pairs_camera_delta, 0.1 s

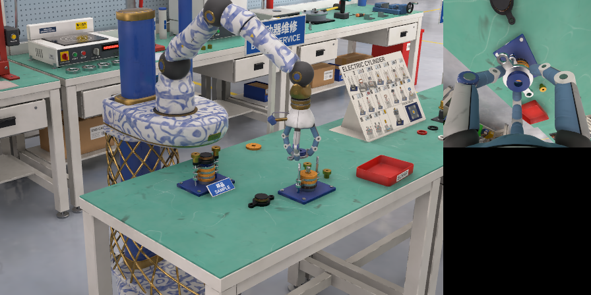R 239 16 1971, 2 93 36, 29 -35 89, 48, tips 0 -30 146, 29 15 146, -29 17 146. Base. Camera 848, 1 -94 -35

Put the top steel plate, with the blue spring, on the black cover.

position x=-39 y=+8 z=-20 rotation rx=-1.0 ry=-0.5 rz=+1.4 grip=-15 thumb thumb_x=+0 thumb_y=+18 thumb_z=-7 index index_x=-25 index_y=-11 index_z=-11 middle middle_x=+24 middle_y=-14 middle_z=-11 | base forward=+0 left=+0 turn_left=+0.0
